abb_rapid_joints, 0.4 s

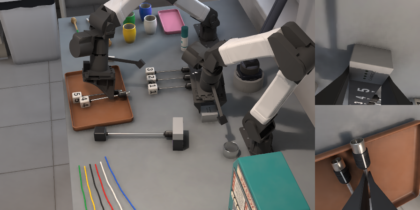R joints 31 47 60 56 79 33, 460 2 29, 14 31 -94, -1 95 31, 5. L joints 52 -21 144 39 73 -40, 172 124 22, -4 -41 -91, 100 -9 -1, 50. Camera 532 1309 1115, -13 -74 -66, -98 18 -2
T_ROB_R: MoveAbsJ [30.6,47.4,60.3,55.7,79.1,32.9], vmax, fine, tool0;
T_ROB_R: g_MoveTo 4.8;
T_ROB_L: MoveAbsJ [51.7,-20.5,144.2,38.5,73.3,-40.5], vmax, fine, tool0;
T_ROB_L: g_MoveTo 49.8;

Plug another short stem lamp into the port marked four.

T_ROB_R: MoveAbsJ [31.1,42.9,68.7,48.8,79.8,33.9], vmax, fine, tool0;
T_ROB_R: g_MoveTo 0.0;
T_ROB_L: g_MoveTo 39.8;
